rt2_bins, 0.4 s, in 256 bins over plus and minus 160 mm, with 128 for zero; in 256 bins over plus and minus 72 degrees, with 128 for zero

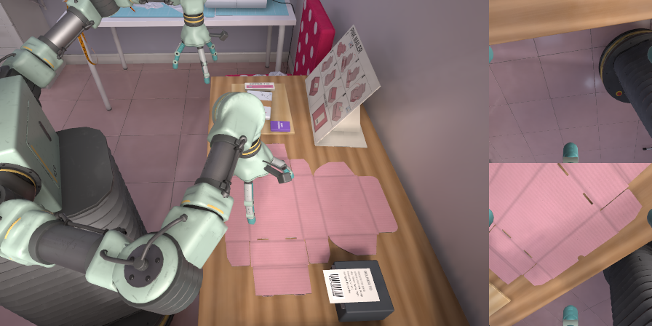R 540 -280 1012, 20 0 -98, -98 9 -20, 142, tips 0 -82 147, 71 41 147, -71 41 147. L 569 252 1026, 0 0 -100, 0 -100 0, 142, tips 0 82 147, 71 -41 147, -71 -41 147. Base. Camera 333 -663 1586, 27 61 -75, 92 -40 1

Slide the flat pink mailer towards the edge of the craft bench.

0 128 128 131 128 128 128 43 128 140 127 116 121 128 140 121 128 128 128 131 128 128 128 43 128 115 128 116 135 128 140 135 128 128 128 128
